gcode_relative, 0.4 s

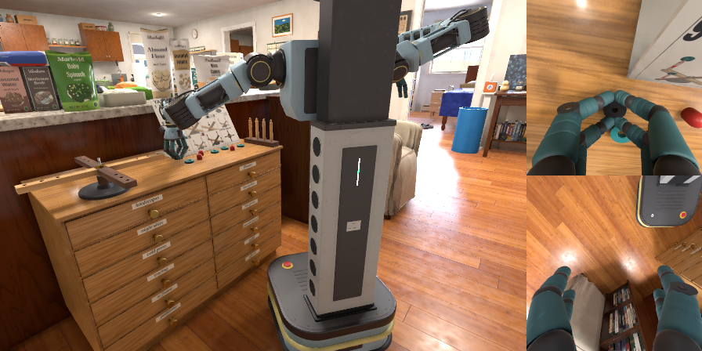R 322 -426 931, 0 0 -100, 0 100 0, 112, tips 19 -66 131, 19 66 131, -19 66 131, -19 -66 131. L 416 548 708, 0 0 -100, 69 -72 0, 0, tips 20 7 128, 19 -7 128, -19 -5 128, -19 5 128. Base. Camera -847 417 1036, 92 -19 -34, -21 -98 -3

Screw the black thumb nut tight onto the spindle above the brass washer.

T2 G91 G1 X-29.2 Y27.5 Z22.5 A0.0 B-0.1 C-2.6 S0.0
T2 M100 (index) 0.0 -1.6 1.9
T2 M100 (middle) 0.0 -2.4 1.8
T2 M100 (ring) 0.0 2.3 1.8
